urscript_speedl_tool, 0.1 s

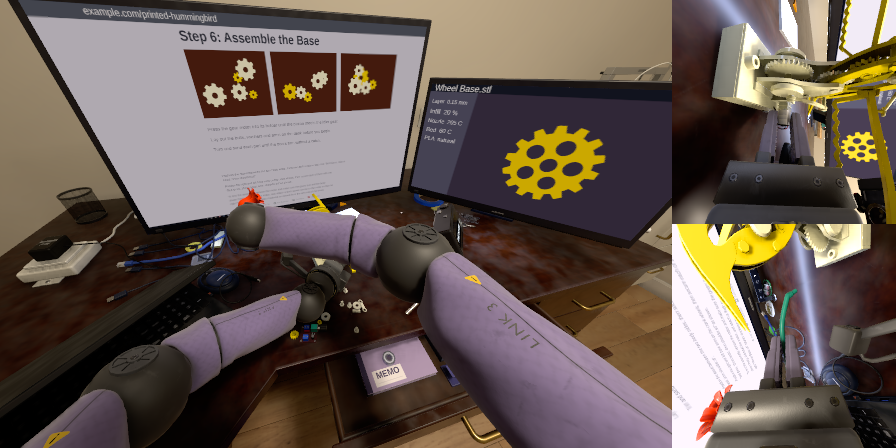R -124 293 400, -2 62 78, 10 78 -62, 4. L 13 381 401, 35 28 89, 41 -91 13, 14. Head -15 34. Camera 422, 0 57 82, 100 0 0

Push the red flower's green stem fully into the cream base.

speedl(in_tool([-0.001, 0.000, 0.000, 0.00, 0.00, 0.00]), a=5) # right
rq_move(255) # right
speedl(in_tool([-0.001, 0.004, -0.002, 0.00, 0.00, 0.00]), a=5) # left
rq_move(255) # left
set_head([0.00, 0.00])
